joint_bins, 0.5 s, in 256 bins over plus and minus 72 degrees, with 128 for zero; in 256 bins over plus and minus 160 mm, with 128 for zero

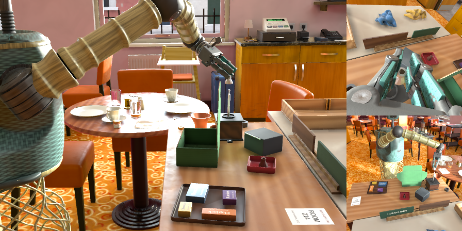R joints 121 4 54 80 -98 -99 -55, 889 -31 1093, 40 -73 -55, -88 -47 -1, 17. Torso joints 581. Base. Camera 18 -1481 1408, 37 88 -29, 92 -39 -2

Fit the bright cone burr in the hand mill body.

127 127 127 128 128 129 129 14 128 128 128 128
